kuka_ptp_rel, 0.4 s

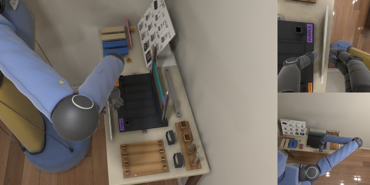R joints 93 61 -127 130 -64 -16 -22, 465 -356 942, -7 0 -100, -99 8 7, 33, tips 0 -28 177, 15 27 178, -15 27 178. Torso joints 899. Base. Camera 455 -1074 2066, 13 57 -81, 97 -22 0

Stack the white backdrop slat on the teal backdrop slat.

PTP_REL {A1 -4.72, A2 0.67, A3 3.69, A4 -0.64, A5 -0.55, A6 -2.56, A7 -0.89}
GRIP(21.9)
SET_thumb({thumb_x 0.0, thumb_y 5.0, thumb_z 0.0})
SET_index({index_x 0.0, index_y -4.5, index_z 0.1})
SET_middle({middle_x 0.0, middle_y -5.0, middle_z 0.1})
